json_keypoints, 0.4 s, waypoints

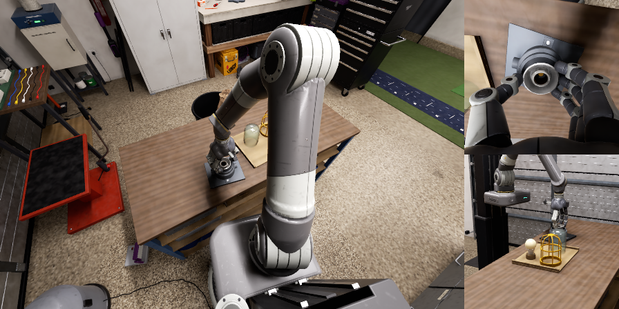R 492 61 96, -1 3 -100, -29 96 3, 70, tips 0 -48 176, 30 32 178, 0 45 178, -30 33 178. Camera 11 139 838, 57 -14 -81, -25 -97 0
{"arm": {"points": [492.6, 58.2, 215.8, 504.7, 18.3, 94.7, 478.9, 104.4, 97.1], "thumb": [0.0, -48.2, 176.2], "index": [30.3, 32.2, 178.0], "middle": [0.0, 45.1, 178.1], "ring": [-30.3, 32.6, 178.0]}}

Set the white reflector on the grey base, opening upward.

{"arm": {"points": [492.4, 58.3, 213.7, 504.4, 20.0, 92.6, 479.4, 102.8, 94.9], "thumb": [0.0, -45.3, 176.1], "index": [30.3, 30.6, 177.5], "middle": [0.0, 44.4, 178.1], "ring": [-30.3, 30.4, 177.5]}}
